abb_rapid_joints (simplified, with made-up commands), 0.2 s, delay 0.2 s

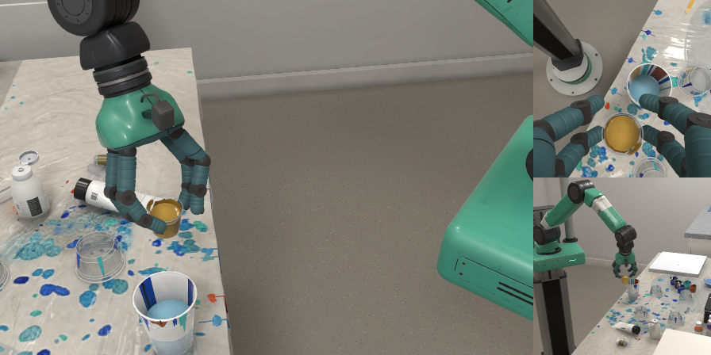R joints -29 46 85 19 69 -56, 444 296 173, -41 12 -90, 27 96 0, 34, tips 18 -25 147, 18 25 147, -18 26 146, -18 -26 147. Torso joints 792. Camera 36 657 658, 46 -62 -63, -81 -59 0
MoveAbsJ [-28.7,45.5,85.2,18.8,69.1,-55.5], v10, fine, tool0;
g_MoveTo 34.1;
Set_thumb [18.4,-25.0,146.7];
Set_index [18.4,25.2,146.6];
Set_middle [-18.4,25.8,146.3];
Set_ring [-18.4,-25.9,146.6];
Set_torso [792.1];

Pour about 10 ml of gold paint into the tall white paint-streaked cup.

MoveAbsJ [-35.6,43.5,89.0,16.5,60.2,-48.7], v150, fine, tool0;
g_MoveTo 34.4;
Set_middle [-18.4,21.0,145.0];
Set_ring [-18.4,-21.0,144.9];
